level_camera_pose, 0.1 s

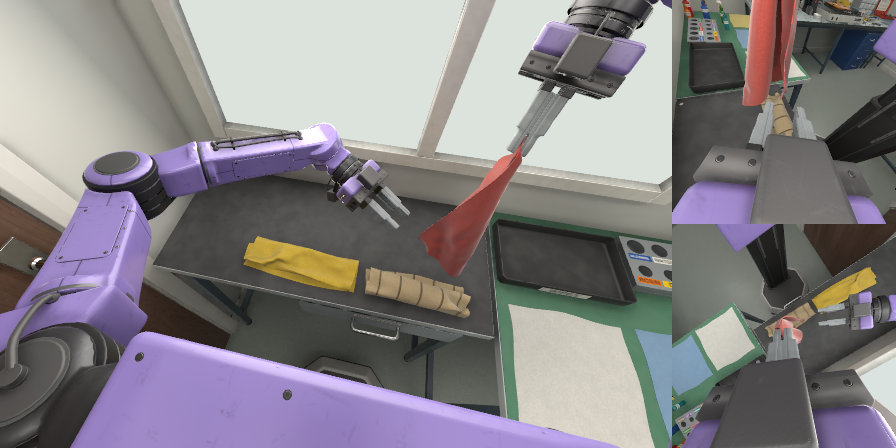R 241 252 280, -30 85 -43, -82 0 57, 2. L 122 471 306, 72 36 -60, -64 0 -77, 30. Base. Head 12 58. Camera 1478, 0 85 53, 100 0 0
R560563320470585457418500557002 L531618326572536440436500423030 B500500500 E500500

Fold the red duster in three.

R560563320470585457418500557000 L535618326567534434429500429030
